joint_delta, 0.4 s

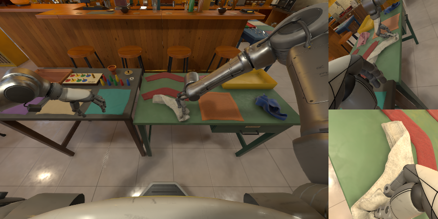R joints 100 42 -124 109 81 -37 58, 584 -124 852, -40 -24 -89, 77 45 -46, 0, tips 17 42 135, 29 52 135, 7 53 136, -12 51 131. L joints 8 87 -4 135 99 -58 -15, 461 343 1000, 0 0 -100, -50 87 0, 69, tips 12 -8 134, 25 -94 135, 7 -93 135, -11 -94 131. Torso joints 720. Base. Head 0 50. Camera 132 2 1415, 64 0 -77, 0 -100 0

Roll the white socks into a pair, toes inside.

R405618538611092488747500t503526490i493488495m499492496r500500500 L500500500500500500500501t500500500i500500500m500500500r500500500 B500500500
